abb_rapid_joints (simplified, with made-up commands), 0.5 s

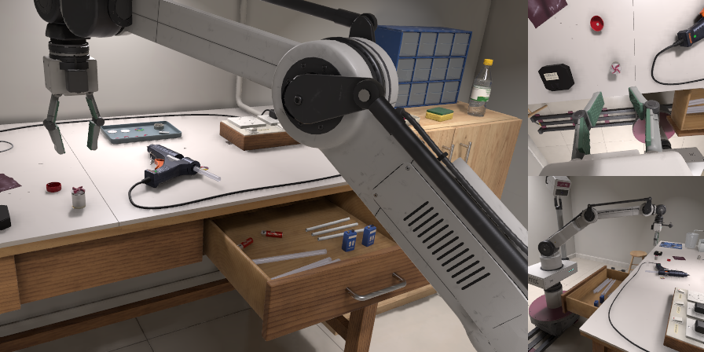R joints -22 54 82 0 90 19, 837 325 256, 0 0 -100, 5 -100 0, 44. Torso joints 69. Camera -51 484 559, 78 -50 -37, -51 -86 7
MoveAbsJ [-21.9,54.0,82.3,0.1,90.1,18.8], v10, fine, tool0;
g_MoveTo 43.6;
Set_torso [68.5];

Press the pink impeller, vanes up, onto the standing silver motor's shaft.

Stop;
